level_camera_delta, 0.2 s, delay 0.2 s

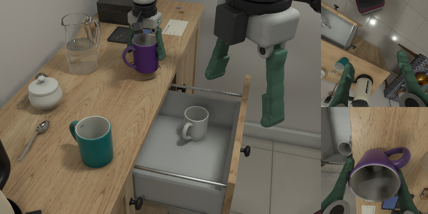R -45 533 922, 0 100 0, -90 0 43, 90. L 105 274 371, 0 100 0, 49 0 -87, 100. Camera 1421, 0 63 78, 100 0 0

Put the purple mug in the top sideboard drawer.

R510498487500501500480 L499501500
